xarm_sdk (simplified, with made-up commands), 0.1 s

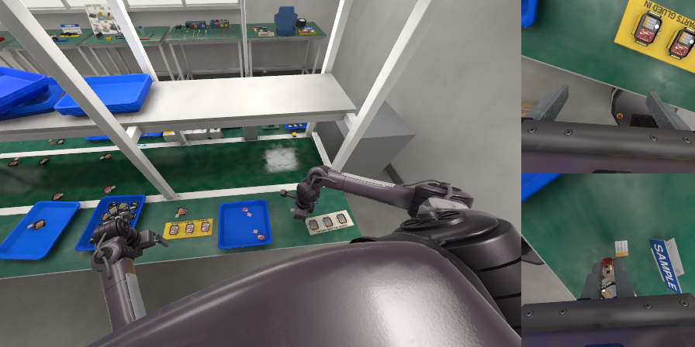R 356 -298 72, 0 0 -100, 79 -61 0, 16. L 420 321 107, 0 0 -100, 0 -100 0, 110. Base. Camera 123 -27 826, 55 -21 -81, -35 -94 0
right.set_servo_cartesian([356.2, -297.9, 72.3, 179.8, 0.2, 52.6])
right.set_gripper_position(126)
left.set_servo_cartesian([420.1, 321.2, 106.9, -179.9, 0.1, 0.0])
left.set_gripper_position(850)
base.move(0.0, 0.0, 0.0)

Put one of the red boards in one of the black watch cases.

right.set_servo_cartesian([332.7, -335.4, 69.4, 180.4, 0.2, 70.6])
right.set_gripper_position(105)
left.set_servo_cartesian([420.1, 321.4, 106.8, -180.0, 0.1, 0.0])
base.move(0.1, 0.1, 0.0)
